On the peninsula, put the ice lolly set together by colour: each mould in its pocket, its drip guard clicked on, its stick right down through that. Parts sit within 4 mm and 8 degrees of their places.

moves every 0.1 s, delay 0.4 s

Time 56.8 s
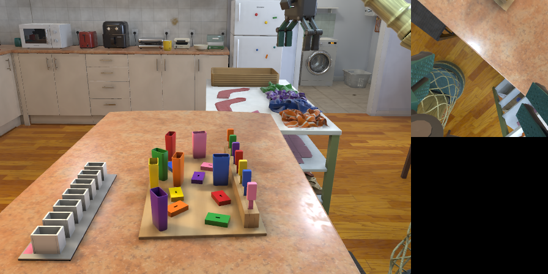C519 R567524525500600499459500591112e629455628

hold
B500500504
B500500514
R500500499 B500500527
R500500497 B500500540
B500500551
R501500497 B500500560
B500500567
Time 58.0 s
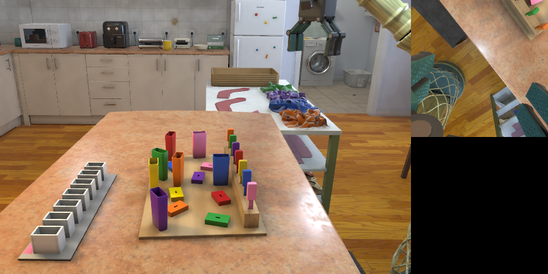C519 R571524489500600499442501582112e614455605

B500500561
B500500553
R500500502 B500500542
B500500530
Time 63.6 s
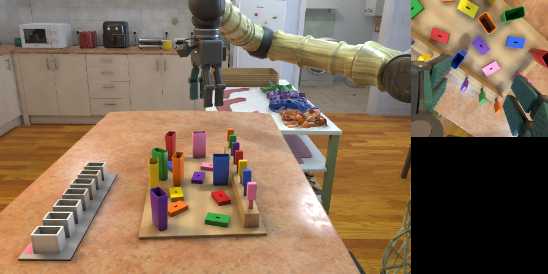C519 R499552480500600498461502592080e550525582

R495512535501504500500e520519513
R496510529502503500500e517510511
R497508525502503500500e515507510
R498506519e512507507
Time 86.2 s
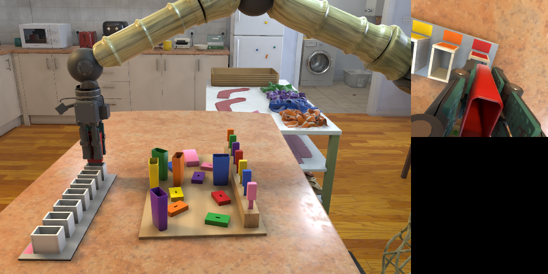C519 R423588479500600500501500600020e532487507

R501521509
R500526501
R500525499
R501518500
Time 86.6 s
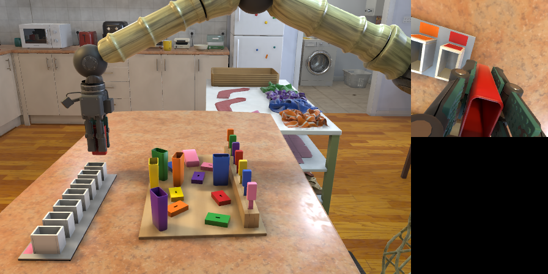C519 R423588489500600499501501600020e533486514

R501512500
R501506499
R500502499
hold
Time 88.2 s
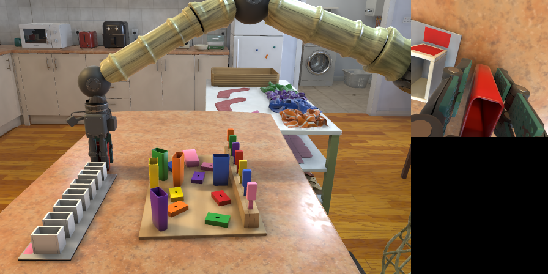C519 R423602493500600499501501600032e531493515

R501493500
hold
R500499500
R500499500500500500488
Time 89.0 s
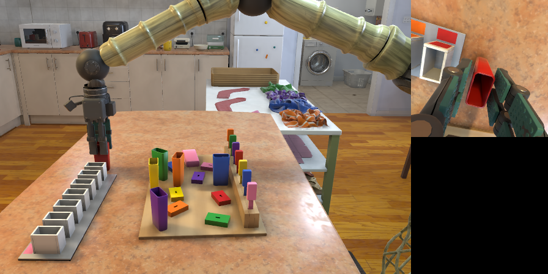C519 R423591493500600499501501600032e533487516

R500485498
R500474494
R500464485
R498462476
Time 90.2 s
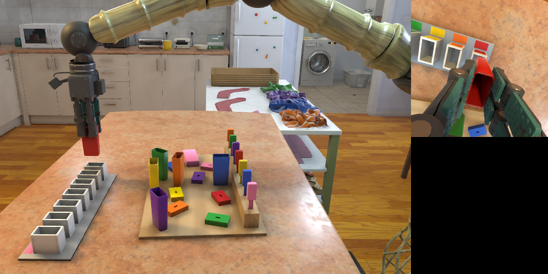C519 R422573477500600500501500600023e534482506

hold
R504503500500500501500
R507507501
R506508500
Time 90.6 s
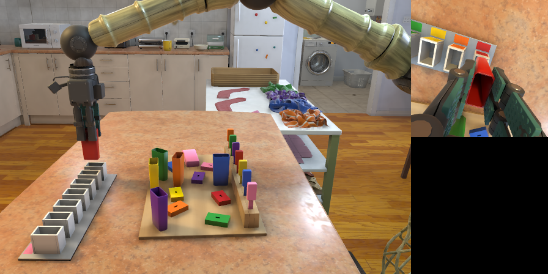C519 R422575476500600499501501600023e534483505

R503510500
R500517500
R500523500
R500524500e495512502
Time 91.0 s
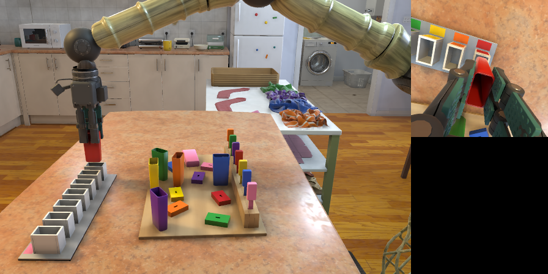C519 R423577477499600499501501600023e535482506

R500520499e495511502
R501512499
hold
hold
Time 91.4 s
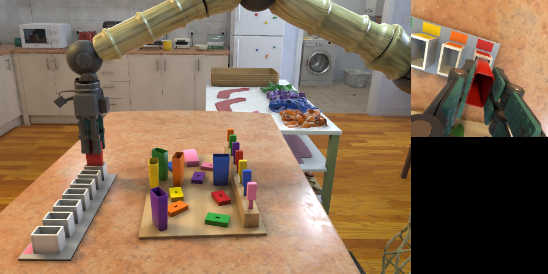C519 R423585477499600499501501600023e533484505

hold
R500499500500500500508
hold
hold
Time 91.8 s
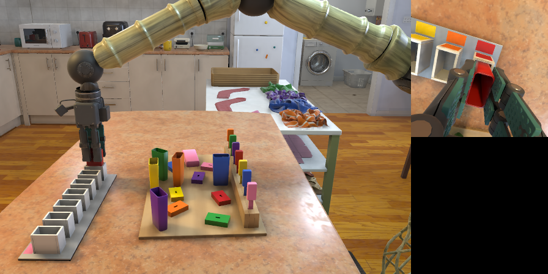C519 R424590476499600499501501600023e532487506

hold
R501497499
R501486499
R501473500
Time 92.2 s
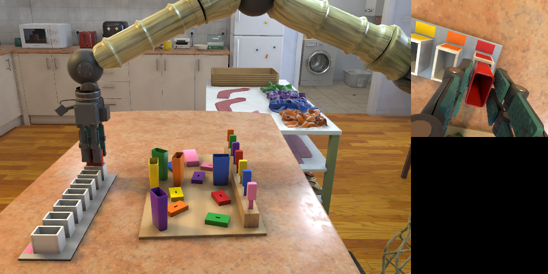C519 R423590477499600499501501600031e532487506

R504462501499502500500
R508460503498505500525
R517477509496510499500
R524498513494514497500
R527508515493516496500
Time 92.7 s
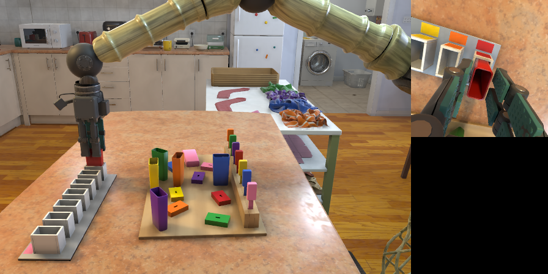C519 R423584477499600499501501600031e533484506

R527509514492517497500e512486531
R527508514493517496500e513488532
R528506514493516496500e512490529
R527507514493516495500
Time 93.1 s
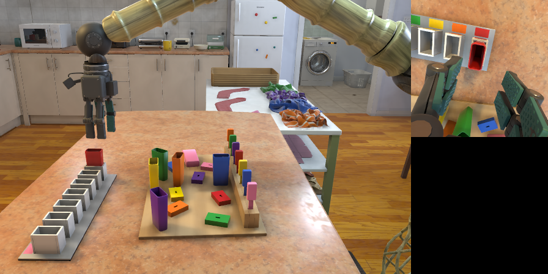C519 R430574480500600493515506599056e539474513

R527508514493516494500
R527507514493515494500
R527507514493515494500
R527507514493516493500
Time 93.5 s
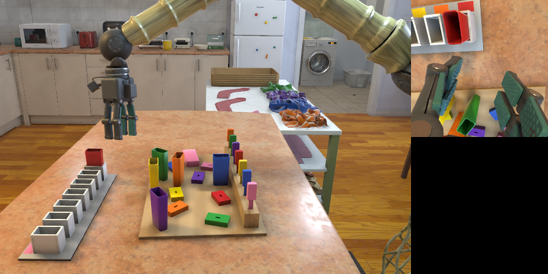C519 R442578487502598482540516590056e545468526

R527508513494516493500
R527508514494515492500
R528507514494515492500
R528507514494515492500e513500528
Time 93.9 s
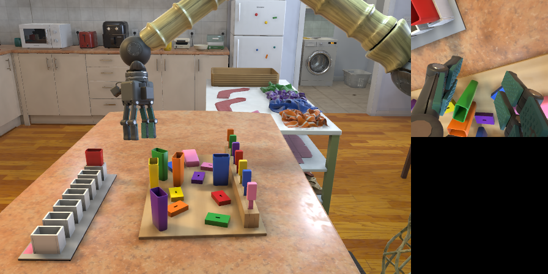C519 R454582493505595470562520576056e551465538

R527506513494514491500
R527507513494514490500
R527508514494514490500
R526507513494513490500
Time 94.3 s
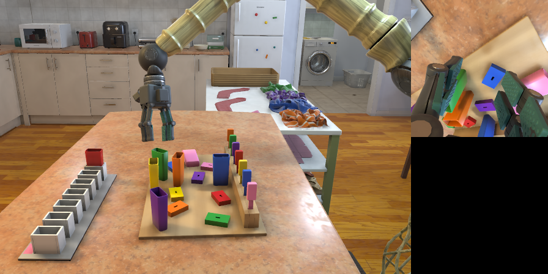C519 R466585499507591460581518556056e556463549

R525506513495512491500
R520505510496510492500
R514504507497507494500
R508502503499503497500
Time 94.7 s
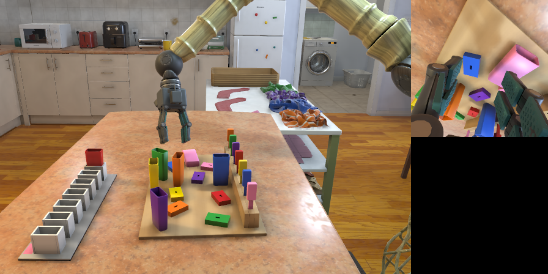C519 R478589506510586450593510535056e562463560

R503500500500501499500
hold
hold
R499505501
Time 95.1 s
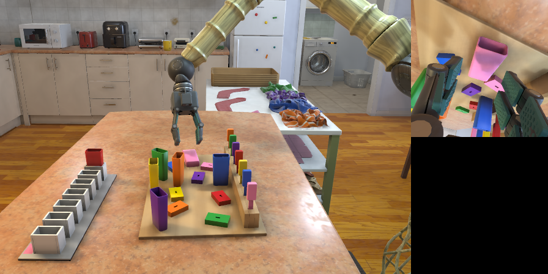C519 R486591511511581442598501520056e567464568

R499510502499499500500
R499514501e496514509
R499515500e496513507
R500515499e495510503
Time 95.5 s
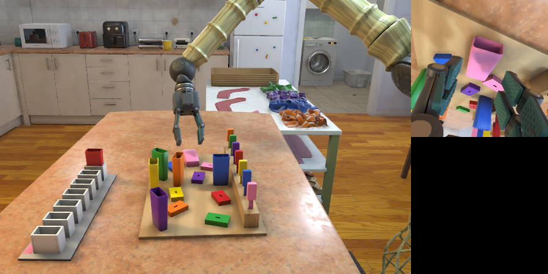C519 R487591511512581442598500519056e567464568

R501513499e495508501
R501507499e497504501
Re499501500
hold
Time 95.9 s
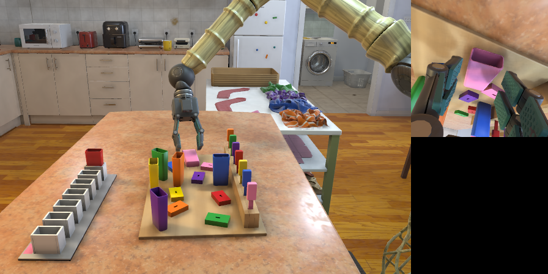C519 R486597512512580442598500520056e565469570

R501499499500500501485
hold
hold
hold
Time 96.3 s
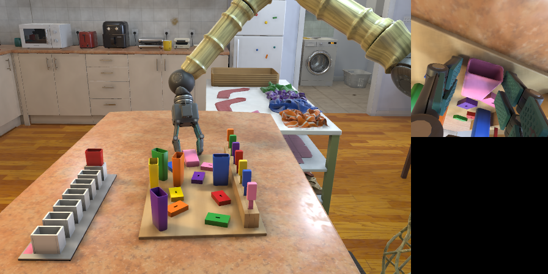C519 R486601512512580442598500520056e563471570

hold
hold
R500486500500500500497
R498471500502500500500
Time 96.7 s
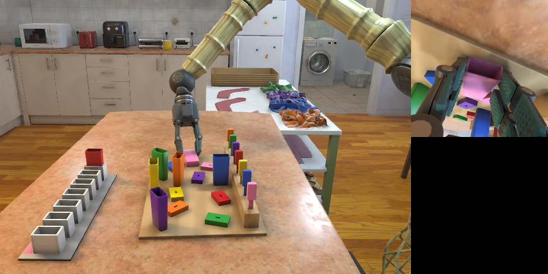C519 R486601511511580441598501520043e563471571

R494462499507500500500
R490462498513500501500
R486474497517501501500
R484488497519501501500
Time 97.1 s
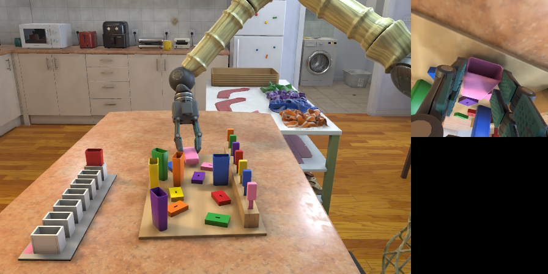C519 R486597512511580442598501520043e564470571

R483497499519501502500
R482500501519501502500
R482501501519501502500
R483500499519501502500
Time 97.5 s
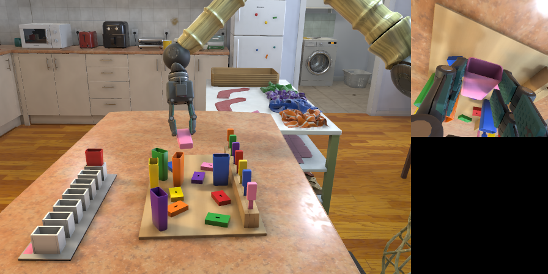C519 R481584511510590459598498519043e566455555

R483499498519501503500
R484499499519501503500e491502437
R483499500519501503500e491506437
R482499501519501502500e491511436
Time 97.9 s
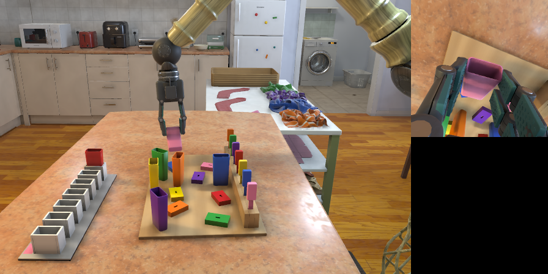C519 R473584512507599485599496517043e561448527

R483499499519501502500e492516436
R483499499520500503500e493520437
R483499500520500503500e494524439
R483499500519501503500
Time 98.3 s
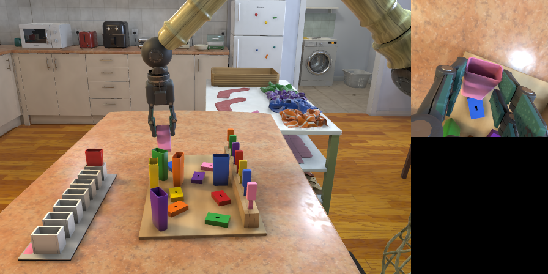C519 R466584511503599513599495514043e557449500

R483499500519501503500
R483499499519501503500
R483499499519501503500
R484499499519500503500
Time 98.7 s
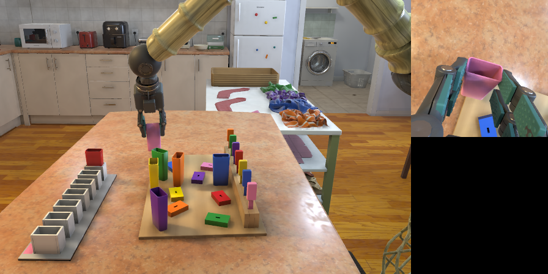C519 R458584511499591541599496511043e554457473

R484499500519500504500
R485501500518500504500
R489509499513500502500
R493516500508500501500
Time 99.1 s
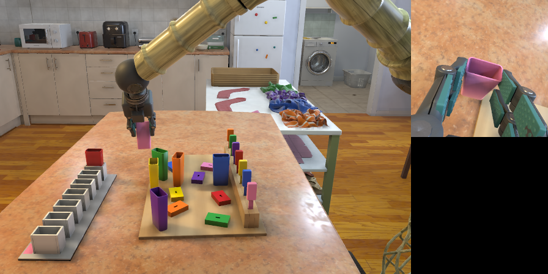C519 R450583511496576565600497509043e552472451

R498512501
hold
R501499500
hold
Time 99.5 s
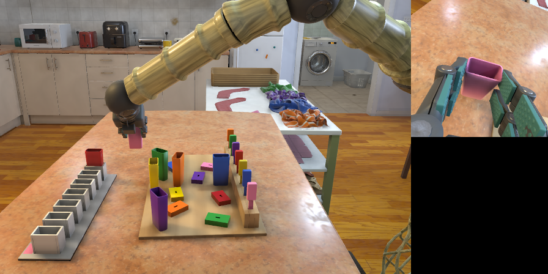C519 R445586510494560580600499508043e550489438

hold
hold
hold
hold
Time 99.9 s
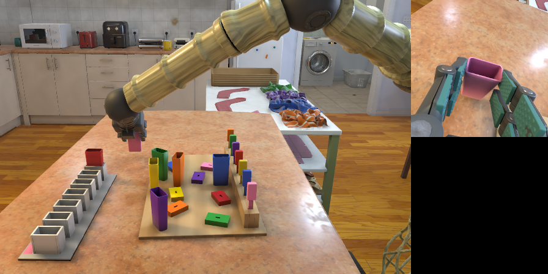C519 R444588510493558581600500508043e549493436

R500500501
hold
hold
hold
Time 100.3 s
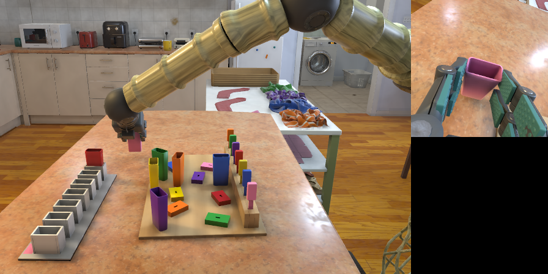C519 R444588510493559581600500508043e549493436

R500505501499500500500
R500511502497500500500
R500514503496500499500
R500512503496499499500
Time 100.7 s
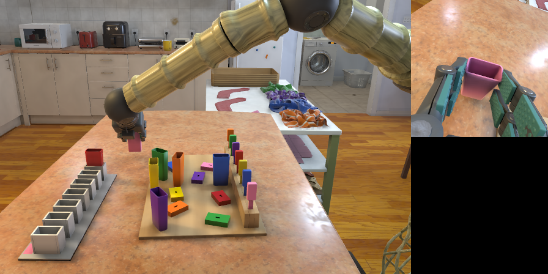C519 R444588511493559581600500508043e549494436

R500506502
hold
hold
R500500500500500500515
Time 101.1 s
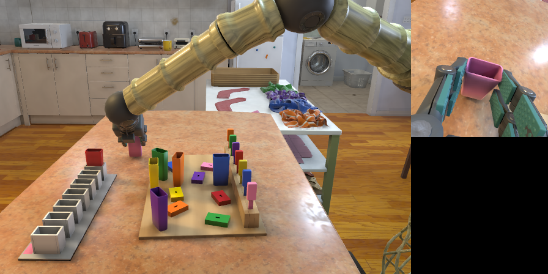C519 R444593512494562578600499508043e547494439

hold
hold
hold
R501492500
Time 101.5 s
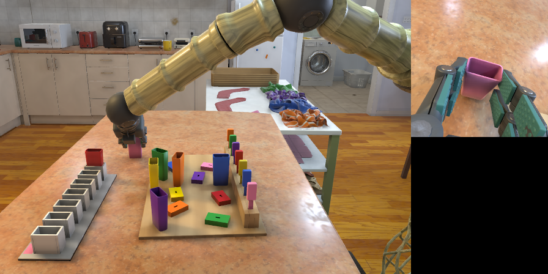C519 R444594512493563578600499509043e547494439

R501480500e504485504
R500467500499499499500
R501460500497497496500
R501466501495494492478
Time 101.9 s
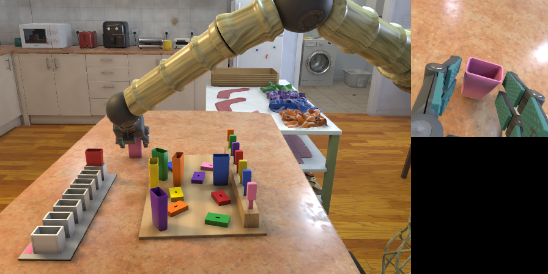C519 R444594512493563577600499509058e547494440

R500484501493492490500
R500498502492490488500
R499502502492489488500
R500502502492489489500
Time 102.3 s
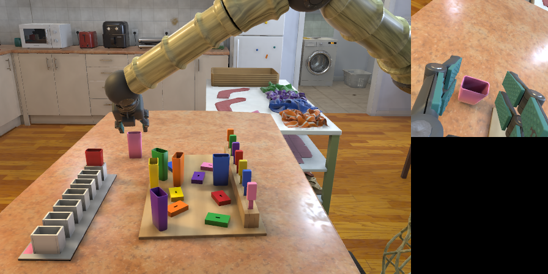C519 R444579512493565575599495513058e550484442

R501501501492488489500
R501501501491487490500
R500502501491487490500
R500502502492488490500
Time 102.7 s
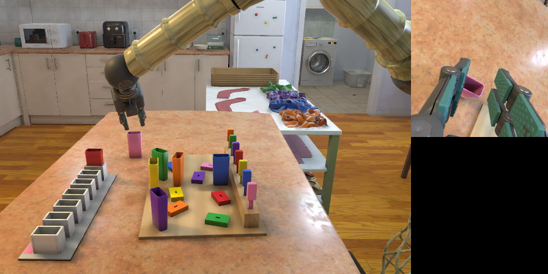C519 R444578513494575566594481530036e549474454

R500502502492487491500
R500502501491487492500
R501501501491487492500
R501501501491486492500
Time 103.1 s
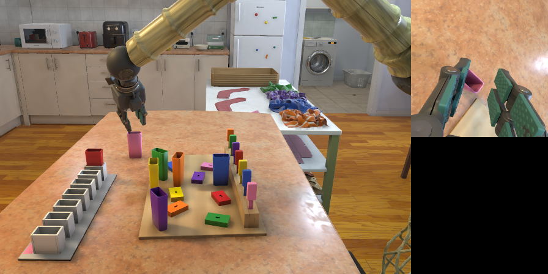C519 R444578513495583555582471550036e549467467

R500501501491485493500e499493540
R500502501492485493500
R500502501492486494500
R500501501491486495500
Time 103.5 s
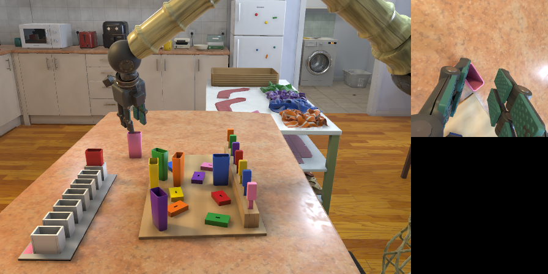C519 R444579514496590543566469569036e548462482

R501501501491485495500
R501501501491485495500
R500501501491485496500
R500501501491485496500
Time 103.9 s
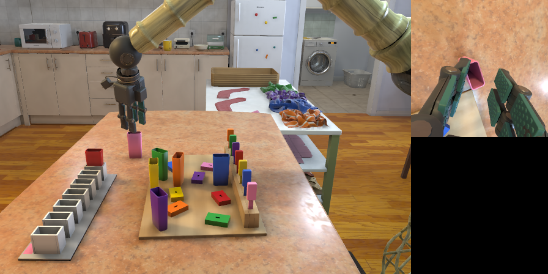C519 R444580515497595531545473585036e547460498

R500502500491484497500
R500502500491484498500
R501501501491485498500
R501500501492487498500
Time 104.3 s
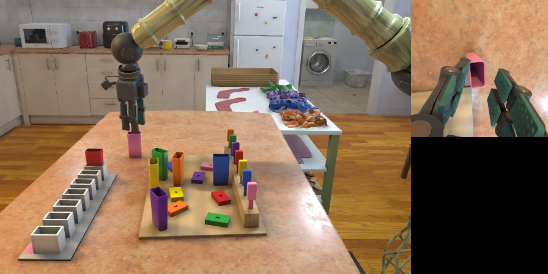C519 R444580515498598517522483596036e548461513

R500500500494490499500
R500500499496494500500
Re501503509
hold
